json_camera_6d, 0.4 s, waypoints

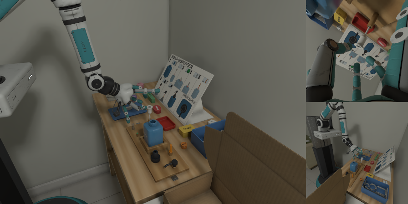R -47 3 945, 74 36 57, -21 -68 70, 45, tips 0 -31 147, 111 -36 131, 18 25 147, -18 25 147, -111 -36 131. Camera 633, -2 -87 -49
{"arm": {"position": [-0.047, 0.003, 0.945], "rotation": [-0.634, 0.643, 0.429, -0.211, -0.678, 0.704], "gripper": 0.045, "thumb": [0.000, -0.031, 0.147], "index": [0.111, -0.036, 0.131], "middle": [0.018, 0.025, 0.147], "ring": [-0.018, 0.025, 0.147], "little": [-0.111, -0.036, 0.131]}}

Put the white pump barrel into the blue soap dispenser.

{"arm": {"position": [-0.019, 0.015, 0.967], "rotation": [-0.626, 0.651, 0.429, -0.222, -0.676, 0.702], "gripper": 0.045, "thumb": [0.000, -0.030, 0.147], "index": [0.113, -0.037, 0.128], "middle": [0.017, 0.024, 0.147], "ring": [-0.017, 0.024, 0.147], "little": [-0.113, -0.037, 0.128]}}
